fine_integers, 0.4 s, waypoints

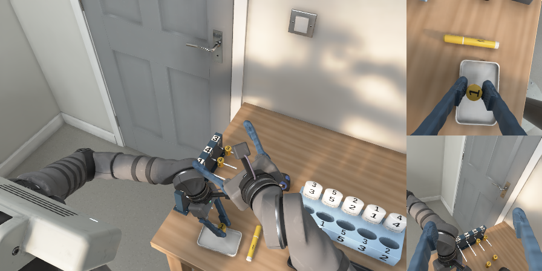R 433 38 1243, 38 87 -32, 89 -24 39, 124. L 453 59 825, 16 -39 -91, -93 -37 0, 24. Camera 70 -293 1822, 46 50 -74, 71 -70 -3
43251,3784,124323,-15862,-16076,-15149,12400,45325,5861,82521,23611,-16038,5265,2395

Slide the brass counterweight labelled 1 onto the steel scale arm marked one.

43264,3784,124328,-15858,-16078,-15152,12400,60336,13635,83469,23671,-16002,5248,13
